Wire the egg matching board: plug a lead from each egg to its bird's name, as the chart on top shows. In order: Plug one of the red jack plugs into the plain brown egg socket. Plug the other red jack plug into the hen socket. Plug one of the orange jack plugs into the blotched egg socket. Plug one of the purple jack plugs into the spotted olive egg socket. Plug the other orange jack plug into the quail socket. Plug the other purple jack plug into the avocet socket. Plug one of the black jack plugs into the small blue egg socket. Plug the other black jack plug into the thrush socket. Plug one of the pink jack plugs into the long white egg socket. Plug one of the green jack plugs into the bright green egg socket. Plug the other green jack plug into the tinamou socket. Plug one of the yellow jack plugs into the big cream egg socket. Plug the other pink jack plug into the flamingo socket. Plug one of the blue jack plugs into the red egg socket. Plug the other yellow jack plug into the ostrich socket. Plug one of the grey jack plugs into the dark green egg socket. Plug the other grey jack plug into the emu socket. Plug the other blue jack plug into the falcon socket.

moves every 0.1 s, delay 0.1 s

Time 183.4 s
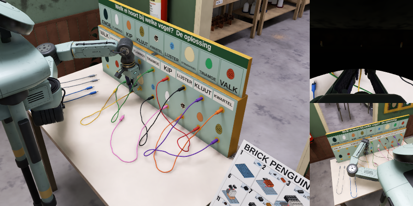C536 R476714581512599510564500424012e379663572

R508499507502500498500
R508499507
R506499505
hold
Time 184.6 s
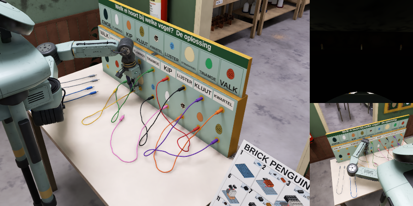C536 R478714582513599511564500423023e380662572

hold
hold
R498493498
R496486495
R490482486499497501500
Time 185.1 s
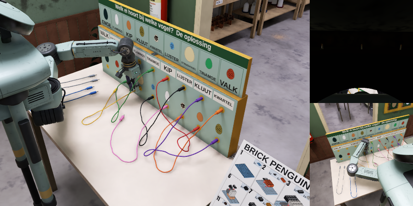C536 R477713582513599511564500423026e380662572

R485482477499494502500e491486495
R479487466498490503500e486484493
R475492460497487503500e484486492
R474497457496486503500e485488492
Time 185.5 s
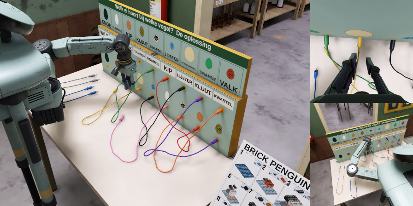C536 R471706573510599510570501429026e376657570

R475498455496485503500
R481501454496485503500
R488506453496486503500
R501515456495486502500e516491502
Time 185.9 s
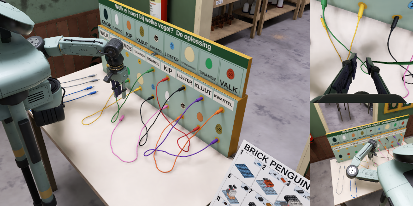C536 R462705557505600508582500443026e370652567

R513523461495486502500e529494507
R518528473496488502500
R516530483497491501500
R505525494
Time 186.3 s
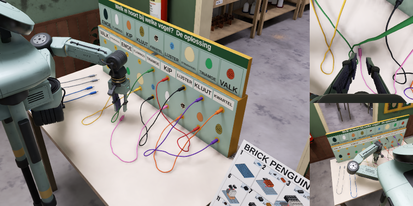C536 R465714538500600503593501463026e380650569

R494519500
R488510504
R488503504
R493500503
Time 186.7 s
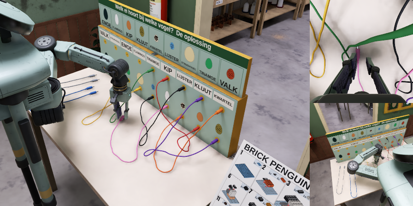C536 R464722537500600501594500466026e380654570

R497500501
hold
hold
R500505500
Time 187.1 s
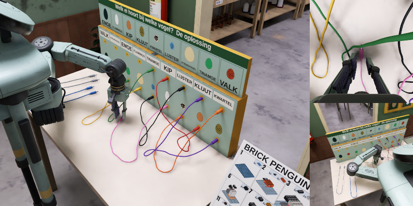C536 R462722538500600501594500466026e378654570

R500510500500499500500
R500512500
R500510500
R500508500
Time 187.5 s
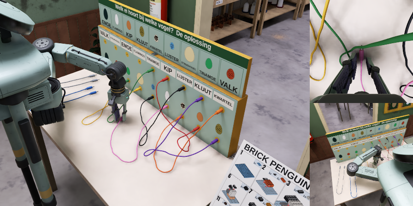C536 R462726538500600501594500467026e378656570

R500504500500500500474
R500503500
hold
hold
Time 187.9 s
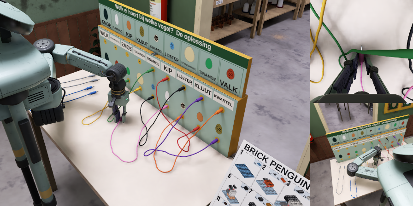C536 R462728538500600501594500467018e378657571

hold
hold
R501495500e500494499
R503489499
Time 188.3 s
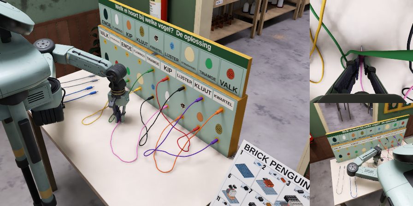C536 R462728538500600501594500467011e378657571

R510485496
R513483494500501500500
R506469495500504500500
R495454499500507499500
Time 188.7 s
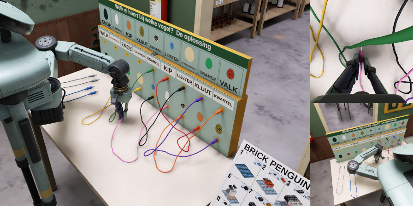C536 R466721536500600501594500466011e382653571

R487449508500510499500e481485489
R487450518500513500500e479488490
R494455530500515501500
R502460539500515501500
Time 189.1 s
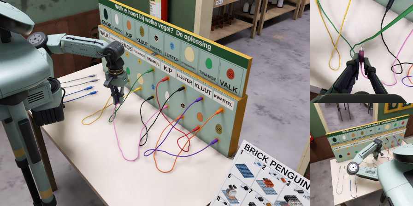C536 R461700541501600501587499452011e375648567

R508465545500515501500
R512469546500514500500
R514471547501514500500e515497503
R515473547501514500500e519495503
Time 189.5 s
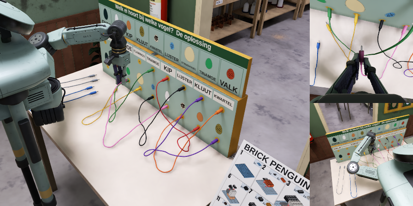C536 R465686559501600500575499434011e377648568

R516476544501512500500e521494503
R516482538501508500500e521496503
R514490528501504500500e518496502
R512496518
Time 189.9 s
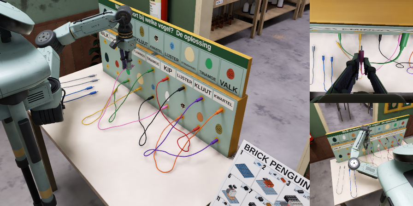C536 R472676576501600500565499424011e385646569

R507499509
hold
R500500501
hold
